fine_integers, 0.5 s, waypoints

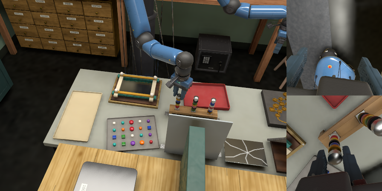R 551 -208 157, 0 0 -100, 93 37 0, 31. L 547 528 170, 0 0 -100, 57 -82 0, 94. Base. Camera 1187 -816 1078, -58 36 -73, 53 85 0
55110,-20757,15677,-17570,-26021,-29,3061,54655,52777,16965,29952,9457,24,9400,0,0,0

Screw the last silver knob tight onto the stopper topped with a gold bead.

55133,-20739,15678,-3151,-31289,-6,3060,54652,52779,16963,29959,9460,35,9400,2,14,2
